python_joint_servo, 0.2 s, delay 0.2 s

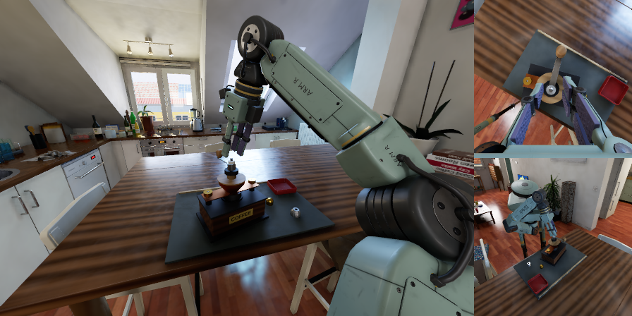R joints 40 124 -50 78 -59 109 4, 658 129 233, 20 29 -93, 85 -53 2, 34. Torso joints 599. Base. Head 13 19. Camera 247 22 352, 92 21 -32, 22 -97 0
arm.servo_j([0.699, 2.156, -0.866, 1.359, -1.031, 1.907, 0.065])
arm.gripper.move(0.034)
torso.move(0.599)
base.move(0.000, 0.000, 0.000)
head.move(0.226, 0.331)

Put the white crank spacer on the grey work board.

arm.servo_j([0.699, 2.150, -0.871, 1.373, -1.023, 1.906, 0.075])
